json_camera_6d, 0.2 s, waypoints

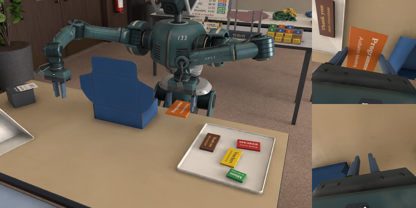R -431 -42 1377, 0 89 45, -92 -18 36, 26. L 106 13 1307, -1 90 44, -91 -19 37, 89. Base. Camera 709, -1 -89 -45
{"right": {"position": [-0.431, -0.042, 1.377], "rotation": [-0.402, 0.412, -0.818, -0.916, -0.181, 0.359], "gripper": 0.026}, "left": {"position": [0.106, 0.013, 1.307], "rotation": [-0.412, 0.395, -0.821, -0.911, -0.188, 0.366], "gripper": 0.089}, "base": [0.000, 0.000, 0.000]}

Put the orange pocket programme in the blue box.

{"right": {"position": [-0.431, -0.042, 1.378], "rotation": [-0.402, 0.412, -0.818, -0.916, -0.180, 0.359], "gripper": 0.026}, "left": {"position": [0.064, -0.009, 1.345], "rotation": [-0.412, 0.400, -0.819, -0.911, -0.191, 0.365], "gripper": 0.080}, "base": [0.000, 0.000, 0.000]}
